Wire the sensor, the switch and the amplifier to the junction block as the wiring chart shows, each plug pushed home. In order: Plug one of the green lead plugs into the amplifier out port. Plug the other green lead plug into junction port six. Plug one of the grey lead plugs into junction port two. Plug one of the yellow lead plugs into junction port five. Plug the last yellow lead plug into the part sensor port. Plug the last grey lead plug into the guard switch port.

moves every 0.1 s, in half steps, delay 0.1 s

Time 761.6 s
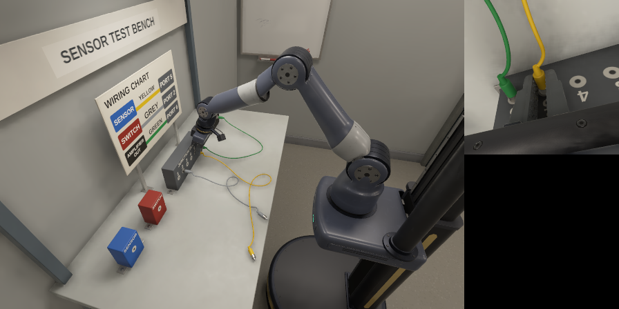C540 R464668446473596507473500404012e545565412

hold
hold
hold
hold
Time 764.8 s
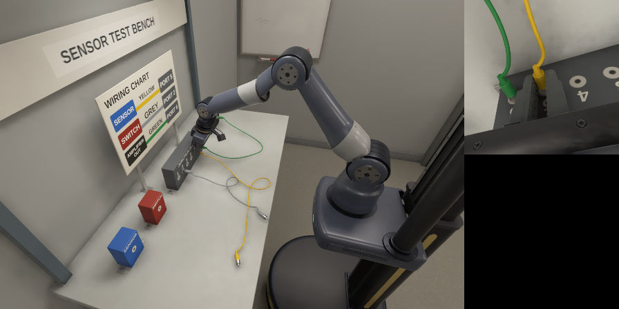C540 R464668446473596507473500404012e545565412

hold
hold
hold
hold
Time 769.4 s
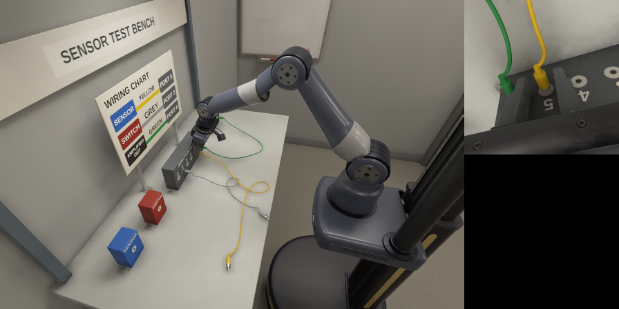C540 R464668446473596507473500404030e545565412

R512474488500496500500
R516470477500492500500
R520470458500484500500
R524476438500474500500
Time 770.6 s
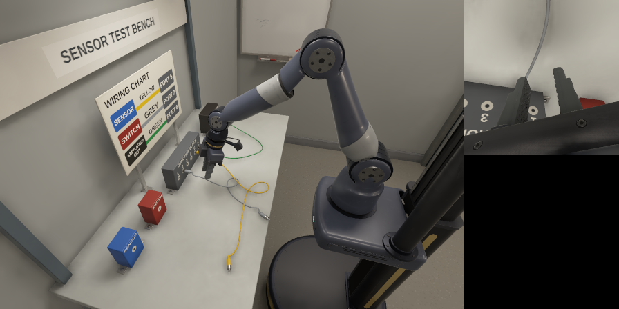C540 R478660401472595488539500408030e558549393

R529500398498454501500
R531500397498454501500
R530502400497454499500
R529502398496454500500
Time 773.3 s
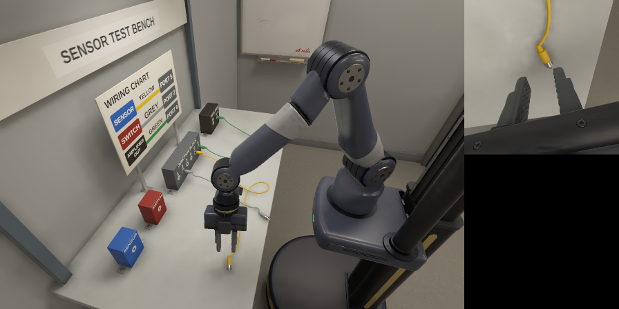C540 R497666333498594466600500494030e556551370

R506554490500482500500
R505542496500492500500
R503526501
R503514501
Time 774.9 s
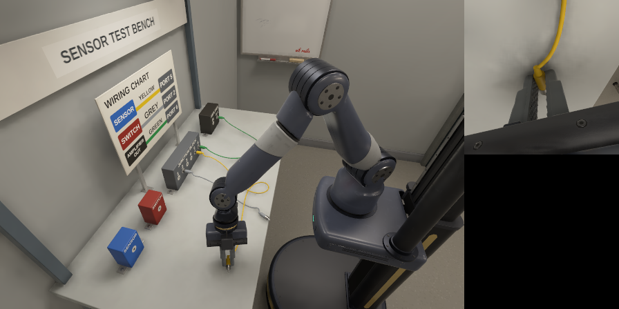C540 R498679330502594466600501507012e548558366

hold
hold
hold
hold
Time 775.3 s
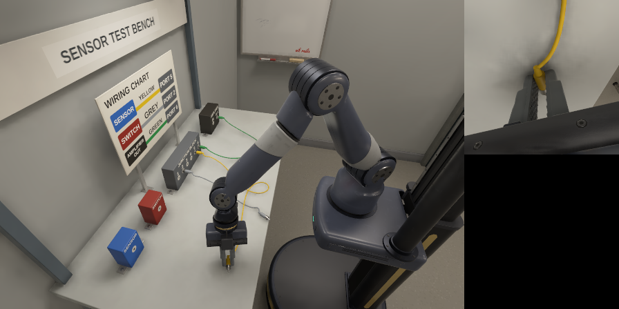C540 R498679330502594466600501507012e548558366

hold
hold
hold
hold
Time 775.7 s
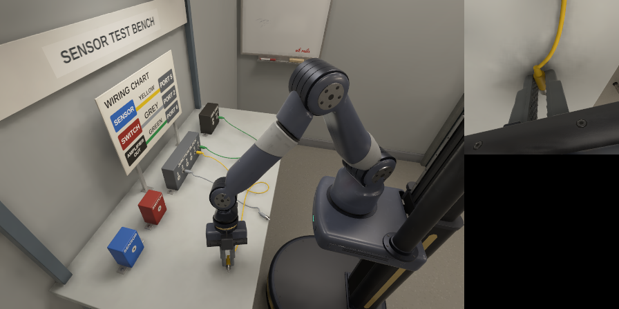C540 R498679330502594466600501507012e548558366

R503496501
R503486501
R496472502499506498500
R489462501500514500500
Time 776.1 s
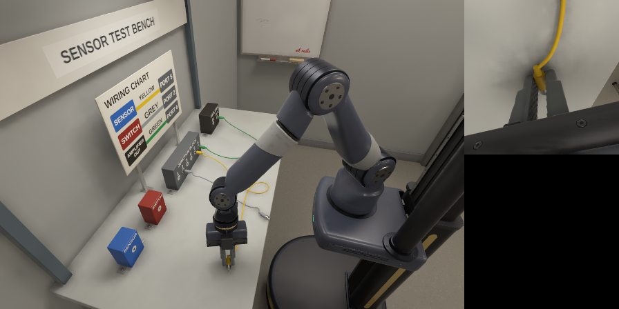C540 R498678330502594466600500507012e549557366

R479460499500524500500
R468462497502536499500
R457470498502546499500
R450478497503554501500
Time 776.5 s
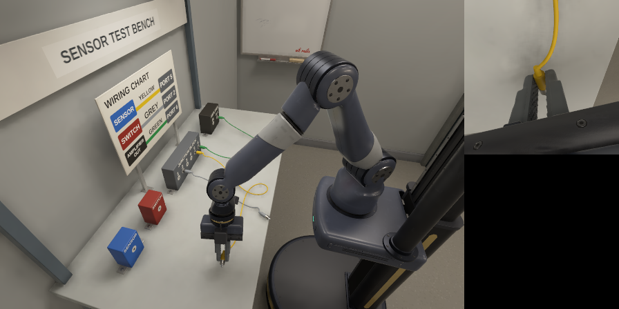C540 R493670330497594466599499489012e552554367

R447482496501558502500
R445486497501560502500
R445490497502560499500
R444494498502560499500
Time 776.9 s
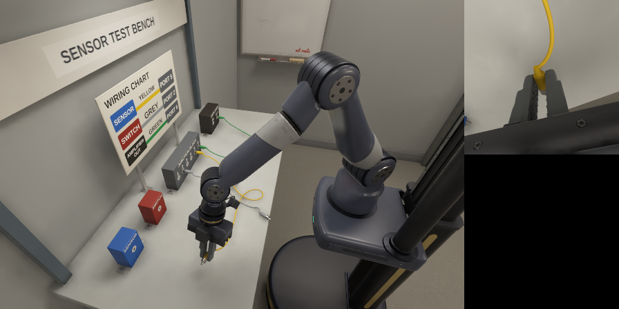C540 R481666329483594472586500449012e552555366

R445498500502558499500
R445498500500560500500
R446498499501560502500
R446498499502560499500
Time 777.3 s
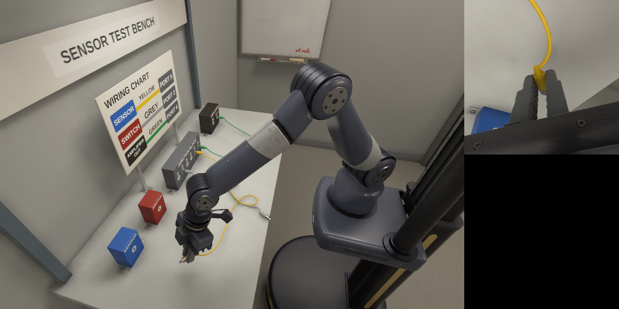C540 R469665328474595482555499416012e548559362

R446498499502560499500
R446498499500560500500
R447498501500558500500
R450500501500554500500
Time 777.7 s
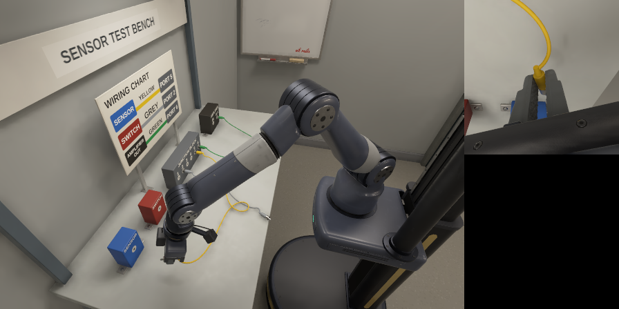C540 R455665327470595498507500400012e540569357

R451502503501546502500
R453506504501536502500
R461508507500522500500
R468510508500510500500
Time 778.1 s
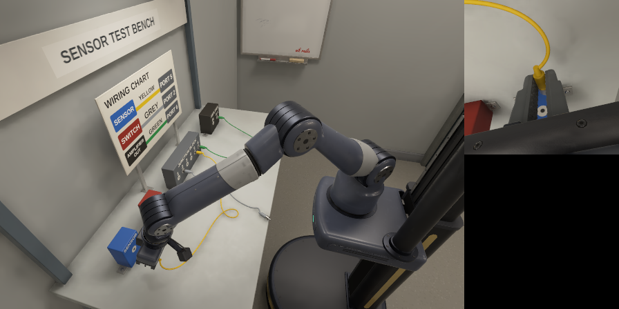C540 R445666328471595507477500403012e534577354

R479506508
R486504504
hold
hold
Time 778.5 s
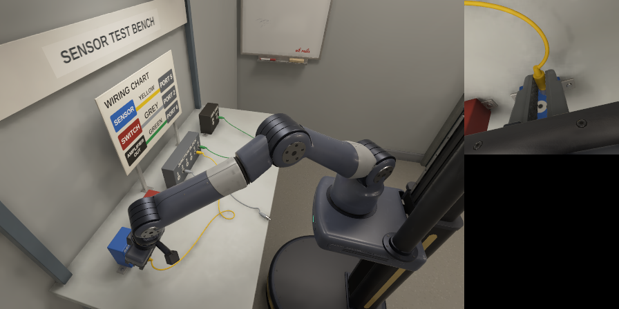C540 R439669329472596508473500404012e530584354

hold
hold
hold
hold
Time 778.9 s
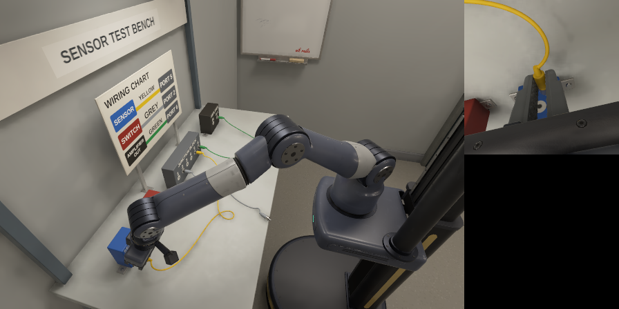C540 R439668329472595508473500404012e530584354

hold
hold
hold
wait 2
R501496513499500498500
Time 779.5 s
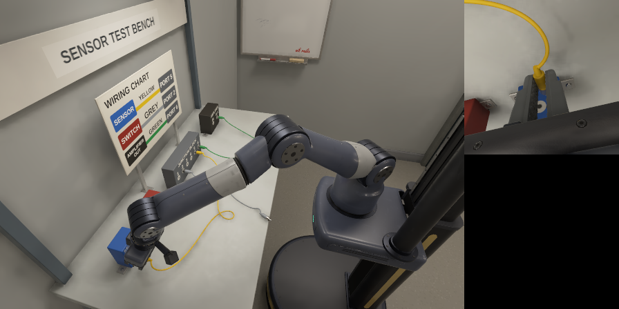C540 R439668329472595508473500404012e530584354

R499496522
R496498524
R495498518
R493498512
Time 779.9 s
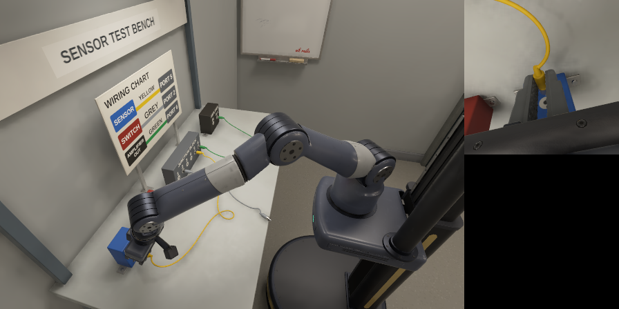C540 R438668333472596508473500404012e530584356

R490498507
R487498506
R487498506
R487498506
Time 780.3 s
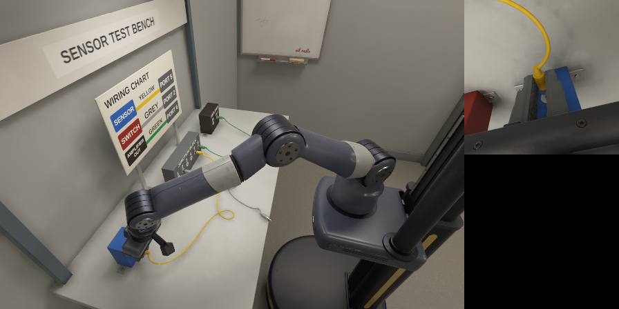C540 R436668334473596508473500404012e528586357

R481500507
R477500508499500503500
R479500508
hold
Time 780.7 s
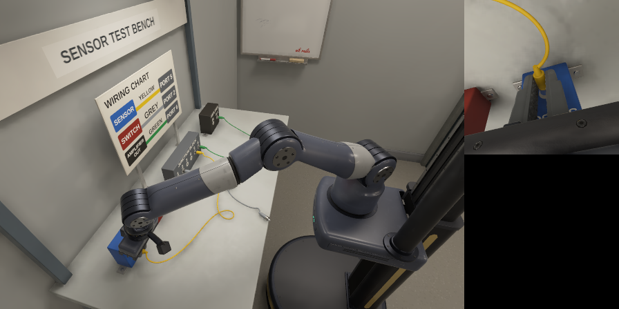C540 R434668335474596508473501404012e527589357

hold
R497500504
R505500502
hold
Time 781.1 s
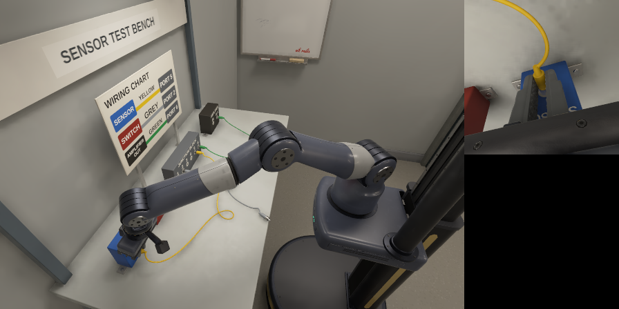C540 R434668335473596508473500404012e527589357

R505500502
hold
hold
hold
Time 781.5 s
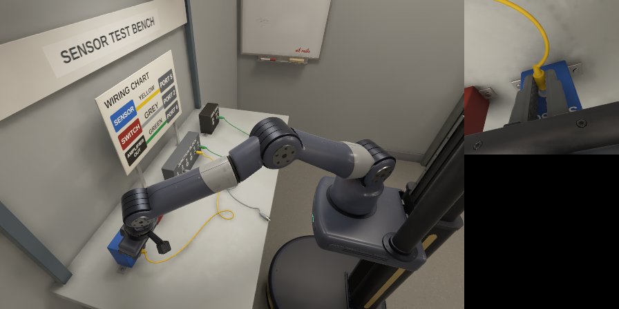C540 R434668335472596508473500404012e527587357

hold
R505500502499500498518
hold
hold
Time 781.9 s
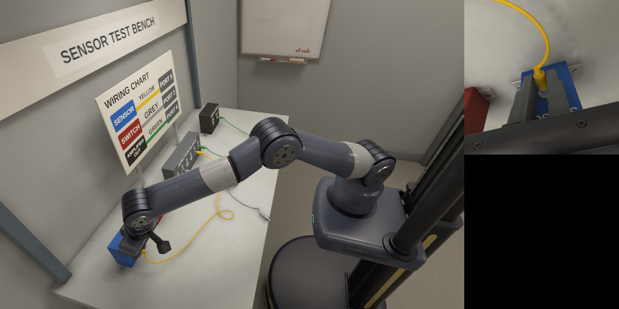C540 R434668335473596507473500404024e527587357

hold
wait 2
R503494501
R504488500
R511478499501498502500
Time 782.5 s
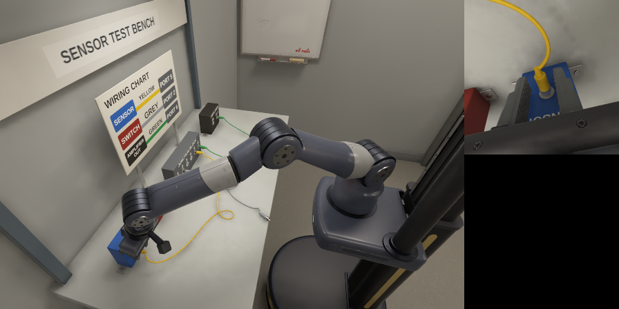C540 R434668335473596507473500404030e527587357

R519470502501494502500
R528466507500484500500
R540472514500472500500
R550480521500460500500
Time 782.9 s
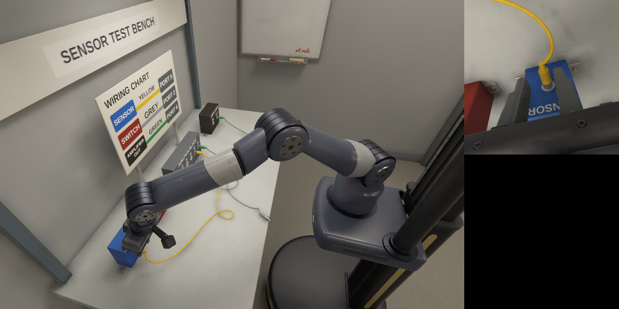C540 R439662335472596505482500402030e533577359

R558490526498450501500
R565498529498444501500
R565500531500444500500
R565498529500442500500
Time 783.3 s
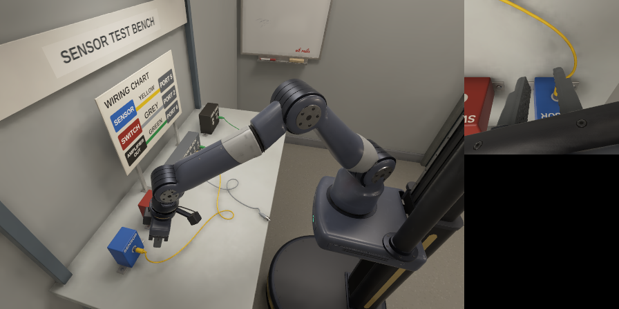C540 R451661341471595494520500402030e542564366

R565498531498442501500
R565500531498442501500
R567500530500442500500
R567500530500442500500
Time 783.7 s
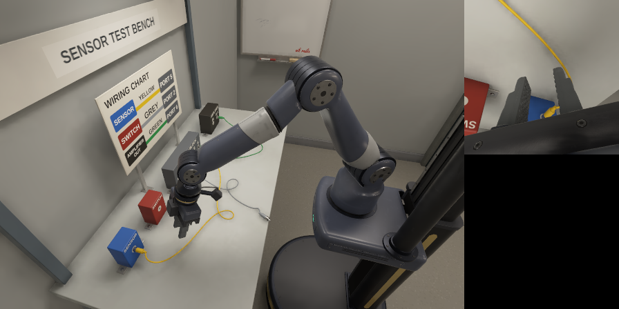C540 R465661348475595481560500420030e549556373

R568500532497442499500
R568498532497440499500
R565498531498442501500
R568500532498442501500
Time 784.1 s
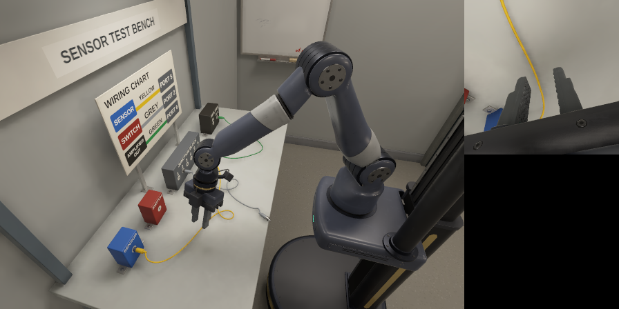C540 R480661354486595472589500454030e554551379

R568500532500442500500
R567500535500442500500
R569500534497442499500
R569500534497442499500
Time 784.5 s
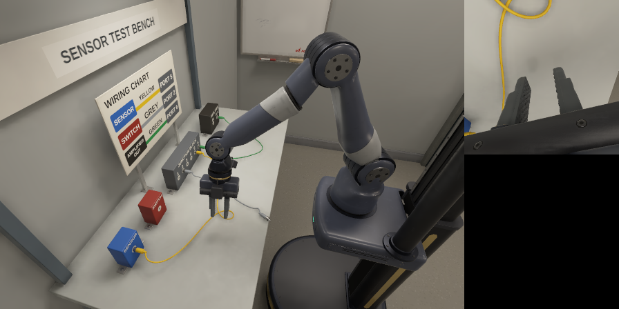C540 R495661362498595468600500496030e559548383

R568500537499442498500
R568500537500440500500
R568500537500442500500
R565500534499446498500
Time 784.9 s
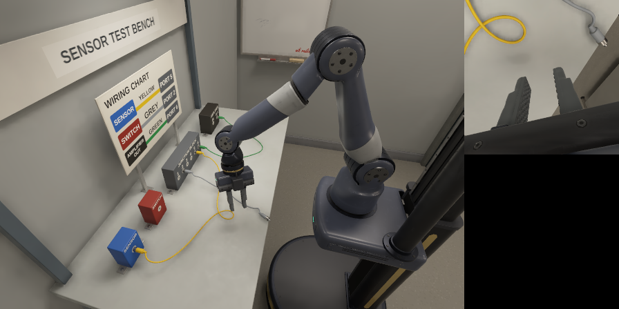C540 R508661368511594469594500534030e561547385

R555500532499452498500
R542500524499462498500
R530500517499474498500
R518498509500486500500
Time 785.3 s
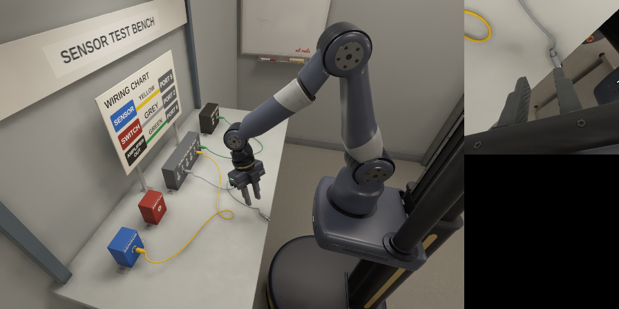C540 R519662375522594474576500565030e565545386

hold
R503500501
hold
hold
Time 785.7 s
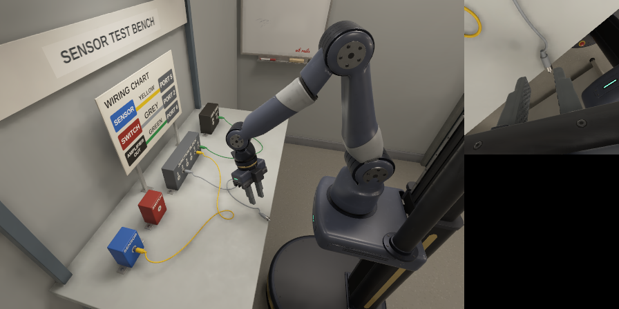C540 R521662376524594476572500570030e565545386

hold
hold
hold
R500500500
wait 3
R507510497500500500497
R516524492500498500496
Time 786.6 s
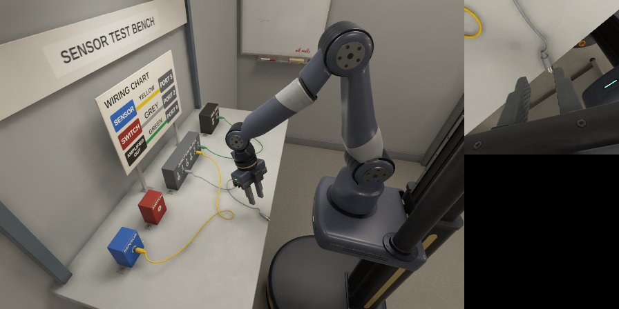C540 R521662376524594476572500570030e565545386

R523536487
R525544484500498500500
R524546484
R519544489500498500500
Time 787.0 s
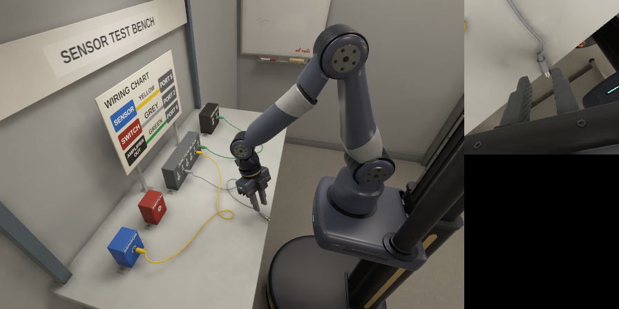C540 R525669373524594476571500571026e562547385

R511536495
R506528499
R503518501
R501510502
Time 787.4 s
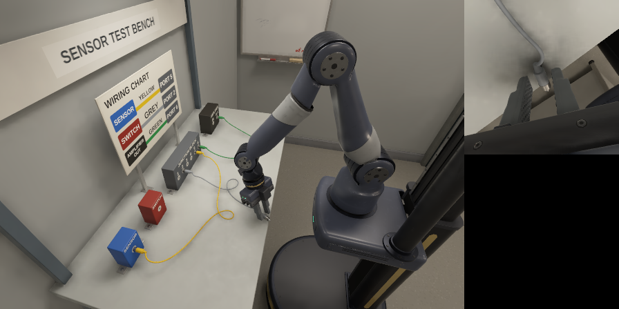C540 R528678371525594476570499571026e556550385

hold
hold
R501504502500500500474
hold
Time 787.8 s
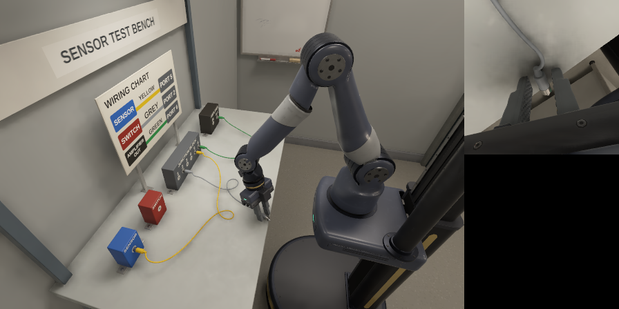C540 R528679371525594476570500571026e556550385

hold
hold
hold
hold
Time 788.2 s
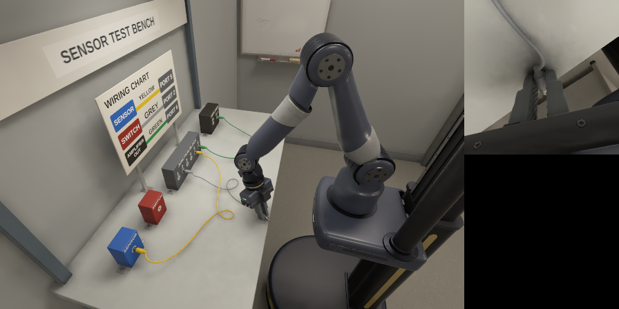C540 R528679371524594476570500571013e556550385

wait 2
R503496501
R501486502
R496472500500506500500
R490464498500514500500
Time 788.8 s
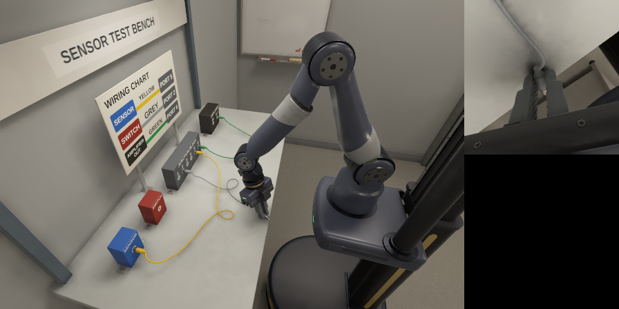C540 R528677371525594476571499571013e557550385

R478464495500524500500
R465468492500536500500
R456474490500548500500
R450478488501556502500
